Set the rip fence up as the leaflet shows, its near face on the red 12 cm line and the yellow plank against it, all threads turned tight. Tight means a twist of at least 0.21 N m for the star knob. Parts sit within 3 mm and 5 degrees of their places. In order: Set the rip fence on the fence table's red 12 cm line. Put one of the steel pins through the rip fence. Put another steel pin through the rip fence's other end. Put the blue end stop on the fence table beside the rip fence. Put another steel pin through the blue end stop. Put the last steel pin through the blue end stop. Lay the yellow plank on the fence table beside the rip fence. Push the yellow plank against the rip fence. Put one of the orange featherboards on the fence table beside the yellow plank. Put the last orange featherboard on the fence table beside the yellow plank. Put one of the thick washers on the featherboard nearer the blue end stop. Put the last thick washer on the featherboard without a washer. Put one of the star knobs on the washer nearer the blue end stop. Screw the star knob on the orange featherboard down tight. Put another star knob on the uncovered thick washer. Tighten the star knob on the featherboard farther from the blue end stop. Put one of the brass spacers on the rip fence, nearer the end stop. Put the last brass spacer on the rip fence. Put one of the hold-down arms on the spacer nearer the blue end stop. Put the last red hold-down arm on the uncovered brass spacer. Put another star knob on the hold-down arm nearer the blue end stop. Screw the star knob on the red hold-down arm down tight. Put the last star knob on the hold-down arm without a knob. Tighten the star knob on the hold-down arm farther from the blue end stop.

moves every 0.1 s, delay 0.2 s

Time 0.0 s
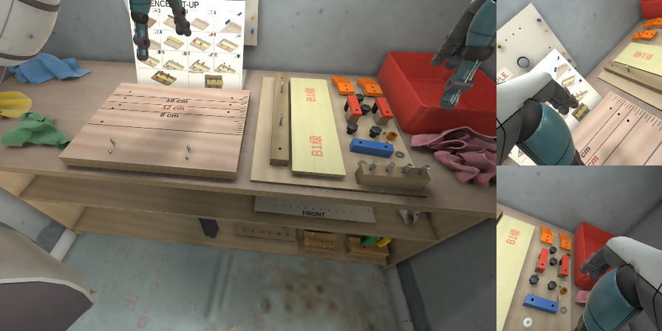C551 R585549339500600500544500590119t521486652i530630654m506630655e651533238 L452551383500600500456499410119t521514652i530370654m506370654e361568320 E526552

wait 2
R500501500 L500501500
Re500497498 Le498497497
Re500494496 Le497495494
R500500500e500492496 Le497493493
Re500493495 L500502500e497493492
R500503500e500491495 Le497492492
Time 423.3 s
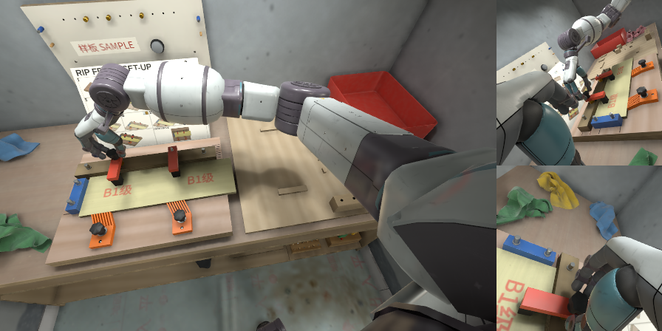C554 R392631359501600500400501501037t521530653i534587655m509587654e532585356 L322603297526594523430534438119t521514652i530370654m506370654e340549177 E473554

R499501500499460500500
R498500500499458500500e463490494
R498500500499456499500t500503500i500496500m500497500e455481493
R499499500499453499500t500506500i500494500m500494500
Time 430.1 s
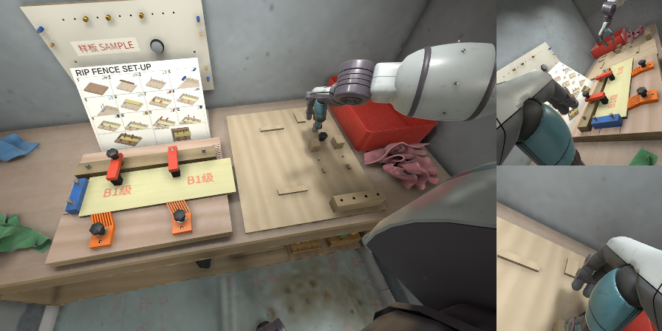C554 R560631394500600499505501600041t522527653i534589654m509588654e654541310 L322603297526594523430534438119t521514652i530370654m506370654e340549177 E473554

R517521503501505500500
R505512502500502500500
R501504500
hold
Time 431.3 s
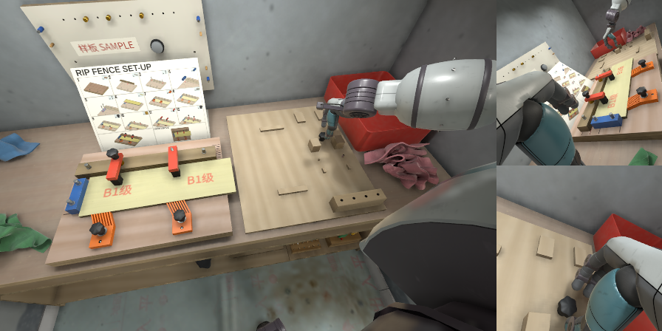C554 R574645399500600500519500598041t522527653i534589654m509588654e654542309 L322603297526594523429534438119t521514652i530370654m506370654e340549176 E473554

R500515501
R500508500
hold
R500500500
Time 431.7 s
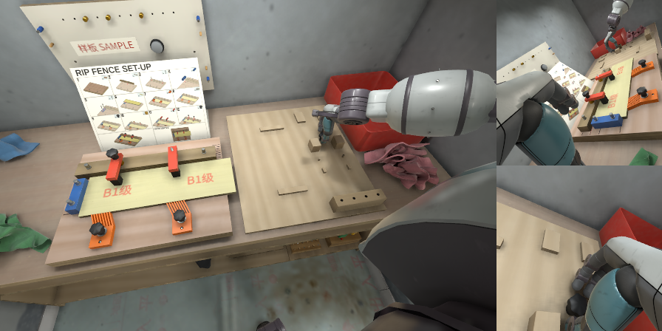C554 R573653400500600500519500598041t522527653i534589654m509588654e652546312 L322603297526594523429534438119t521514652i530370654m506370654e340549176 E473554

Rt500501500i500499500m500499500
R500500500t500505500i500495500m500495500
Rt500508500i500492500m500492500
Rt500510500i500490500m500490500
Rt500501500i500499500m500499500
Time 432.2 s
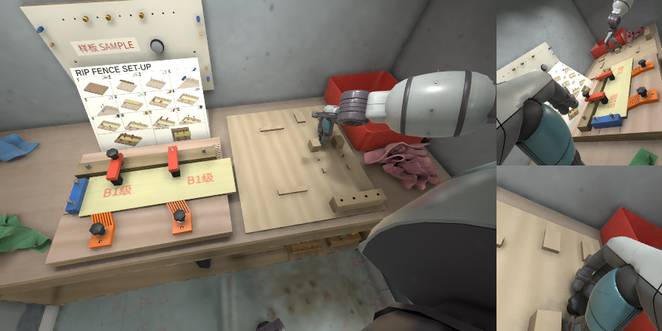C554 R573653400500600500519500598038t522529653i534587654m509587654e652547312 L322603297526594523429534438119t521514652i530370654m506370654e340549176 E473554

Rt500505499i500499499m500499499
Rt501511497i499497499m499496498
Rt501512497i499495499m499494498
Rt501511498i499493499m499493498
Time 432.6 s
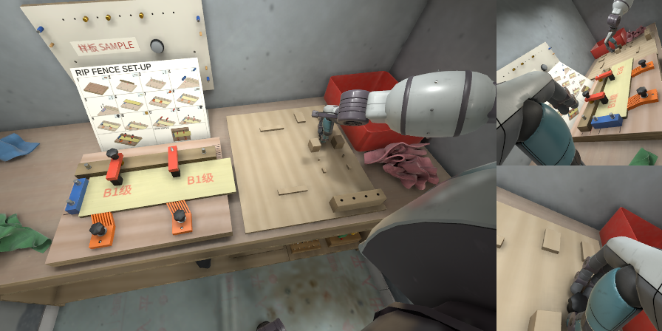C554 R573653400500600500519500598028t522534653i534581655m509581655e652547312 L322603297526594523429534438119t521514652i530370654m506370654e340549177 E473554

Ri499493498m500493498
Rt500511497
Rt500512497
hold
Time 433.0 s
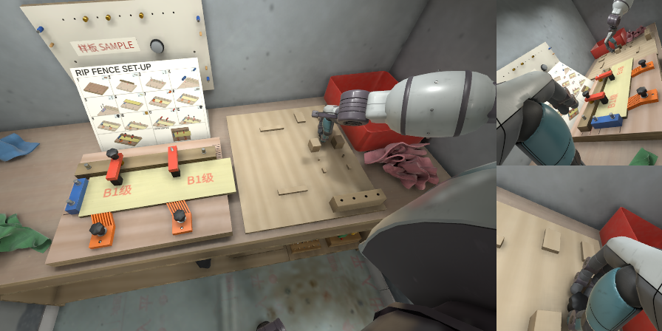C554 R573653400500600500519500598024t522536653i533580654m508580654e652547312 L322603297526594523429534438119t521514652i530370654m506370654e340549176 E473554

R500498500
R500488500
R499477500
R494471498500497500500
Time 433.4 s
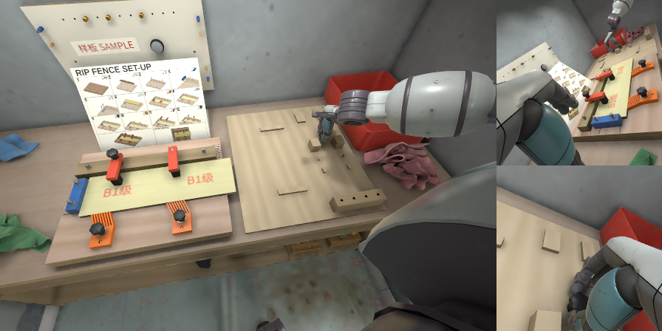C554 R573653400500600500519500598024t522536653i533580654m509580654e652547312 L322603297526594523429534438119t521514652i530370654m506370654e340549176 E473554

R486470496500493499500
R469469493500484499500
R452471489499476500500
R443476487499472500500
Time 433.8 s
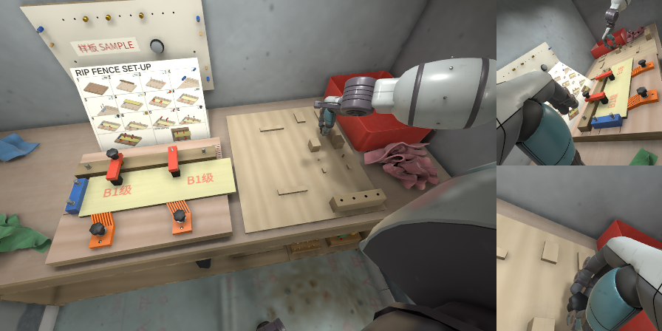C554 R571643400500600500516500599024t522536653i533580654m509580654e654542310 L322603297526594523429534438119t521514652i530370654m506370654e340549177 E473554

R440481486500470501500
R438484486500469501500e488512517
R437486485500469501500
R431486484499466501500
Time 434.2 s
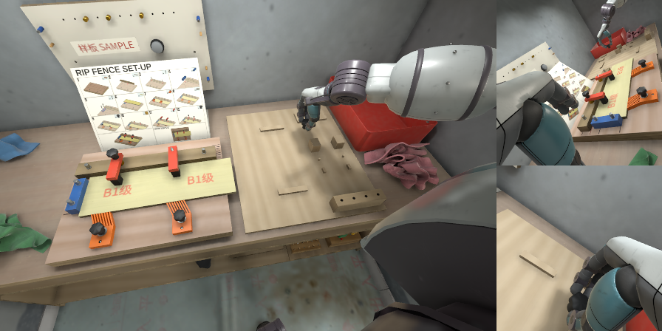C554 R548631394501600500475500597024t522536653i533580654m509580654e652545313 L322603297526594523429534438119t521514652i530370654m506370654e340549177 E473554

R433488485499467500500
R437491486499468501500
R437492486500468501500
R437493486500469501500
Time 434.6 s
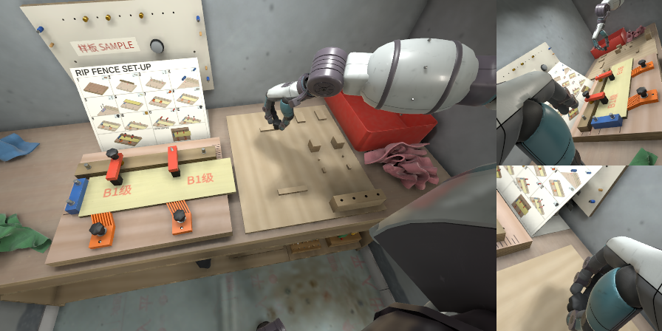C554 R521625388501600500434501575024t522536653i533580654m509580654e643553324 L322603297526594523429534438119t521514652i530370654m506370654e340549176 E473554

R437494485499469501500e456520534
R437494485499469501500e451517535
R437495485500469500500e446517534
R437499485500469500500e440519532
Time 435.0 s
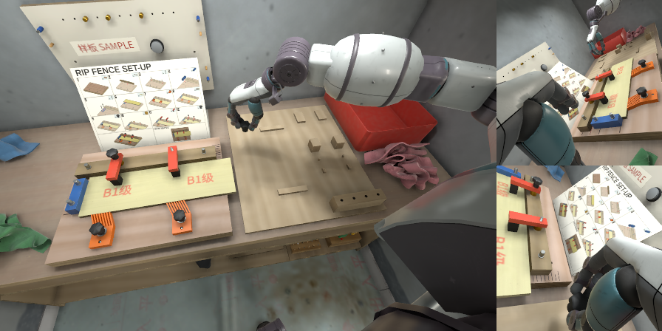C554 R494622381500600500407500537024t522536653i533580654m509580654e627563338 L322603297526594522429534438119t521514652i530370654m506370654e340549177 E473554

R436497486500469501500e435517530
R437499485499468500500e431515527
R439501485500469500500e428514523
R443502487500472501500t499512497e431511518
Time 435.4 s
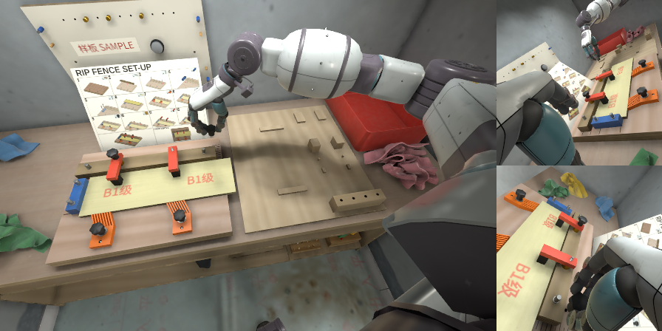C554 R470620376500600500400500497024t522536653i533580654m509580654e601570352 L322603297526594523429534438119t521514652i530370654m506370654e340549177 E473554

R451507488500476500500e437509512
R465509491500483500500
R479508495501489501500
R492510498
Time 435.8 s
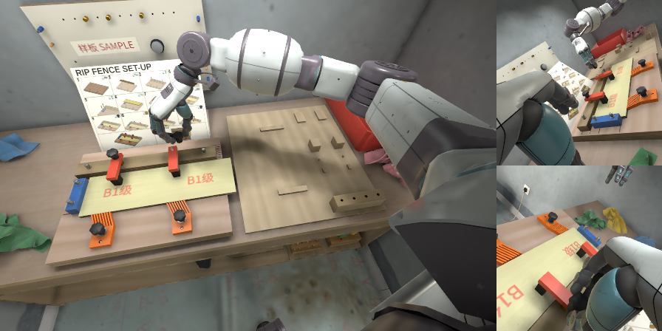C554 R442622369500600499413500451024t521536653i533580654m509580654e572575360 L322603297526594522429534438119t521514652i530370654m506370654e340549177 E473554

R498506500500499500500
R500502500500500500500
hold
hold
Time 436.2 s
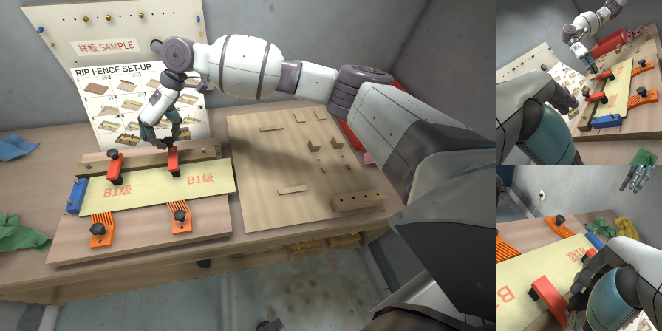C554 R436625368500600500418500442024t521536653i533580654m509580654e564578360 L322603297526594523429534438119t521514652i530370654m506370654e340549177 E473554

hold
hold
R501502500
R501504500
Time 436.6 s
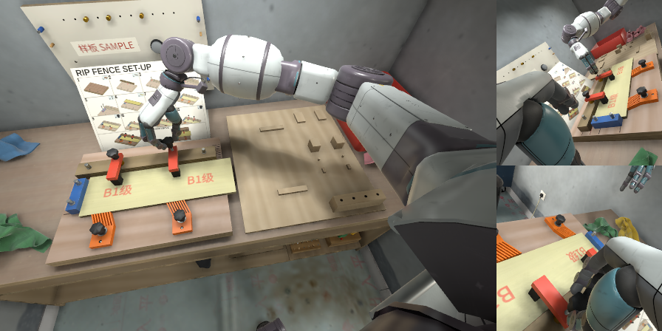C554 R436626368500600500418500442024t521536653i533580654m509580654e564578360 L322603297526594523430534438119t521514652i530370654m506370654e340549177 E473554

R501505500
R500505500
R500505500
R500505500
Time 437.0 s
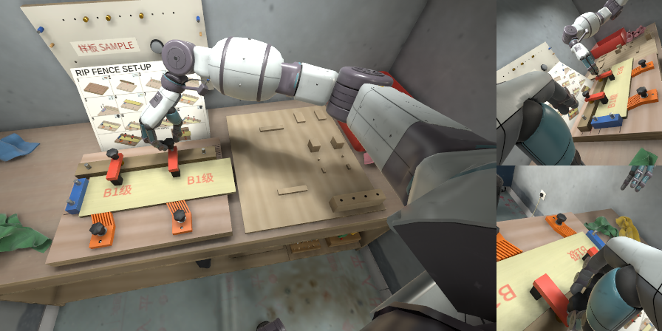C554 R437627368500600500418500442024t521536653i533580654m509580654e564578360 L322603297526594523429534438119t521514652i530370654m506370654e340549177 E473554

R500504500
R500504500
hold
R500501500
